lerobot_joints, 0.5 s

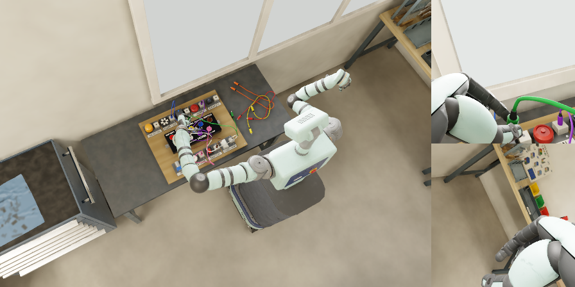R joints 68 4 65 132 -36 -122 8, 270 -519 1059, -25 -4 -97, 17 -99 0, 11, tips 13 23 104, 13 55 105, 5 37 62. L joints 91 106 -102 106 164 -18 -15, 511 383 1036, 21 -61 -77, -98 -11 -18, 2, tips 15 -29 104, 13 -49 105, 6 -38 52. Torso joints 243. Base. Camera -150 704 2694, 26 -22 -94, -47 -88 7
{"right_j1.pos": 68.4, "right_j2.pos": 4.5, "right_j3.pos": 65.3, "right_j4.pos": 132.4, "right_j5.pos": -36.1, "right_j6.pos": -121.6, "right_j7.pos": 8.4, "right_grip.pos": 13, "right_thumb_x.pos": 13.0, "right_thumb_y.pos": 22.7, "right_thumb_z.pos": 104.2, "right_index_x.pos": 13.1, "right_index_y.pos": 55.3, "right_index_z.pos": 104.9, "right_middle_x.pos": 5.5, "right_middle_y.pos": 36.5, "right_middle_z.pos": 62.2, "left_j1.pos": 90.7, "left_j2.pos": 106.4, "left_j3.pos": -102.4, "left_j4.pos": 105.9, "left_j5.pos": 164.5, "left_j6.pos": -18.1, "left_j7.pos": -14.9, "left_grip.pos": 2, "left_thumb_x.pos": 14.6, "left_thumb_y.pos": -29.1, "left_thumb_z.pos": 104.1, "left_index_x.pos": 13.2, "left_index_y.pos": -49.3, "left_index_z.pos": 104.8, "left_middle_x.pos": 5.6, "left_middle_y.pos": -37.9, "left_middle_z.pos": 52.4, "t1.pos": 243.0, "forward.pos": 0.0, "left.pos": 0.0, "turn_left.pos": 0.0}

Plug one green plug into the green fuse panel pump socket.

{"right_j1.pos": 68.4, "right_j2.pos": 4.4, "right_j3.pos": 65.3, "right_j4.pos": 132.4, "right_j5.pos": -36.1, "right_j6.pos": -121.7, "right_j7.pos": 8.4, "right_grip.pos": 13, "right_thumb_x.pos": 12.7, "right_thumb_y.pos": 22.9, "right_thumb_z.pos": 104.0, "right_index_x.pos": 12.6, "right_index_y.pos": 55.9, "right_index_z.pos": 104.7, "right_middle_x.pos": 5.5, "right_middle_y.pos": 36.6, "right_middle_z.pos": 62.2, "left_j1.pos": 32.5, "left_j2.pos": 100.6, "left_j3.pos": -44.6, "left_j4.pos": 97.0, "left_j5.pos": 164.5, "left_j6.pos": -26.1, "left_j7.pos": -8.7, "left_grip.pos": 1, "left_thumb_x.pos": 15.5, "left_thumb_y.pos": -38.1, "left_thumb_z.pos": 101.6, "left_index_x.pos": 14.5, "left_index_y.pos": -42.3, "left_index_z.pos": 101.9, "left_middle_x.pos": 5.6, "left_middle_y.pos": -38.0, "left_middle_z.pos": 52.4, "t1.pos": 242.9, "forward.pos": 0.0, "left.pos": 0.1, "turn_left.pos": 0.0}
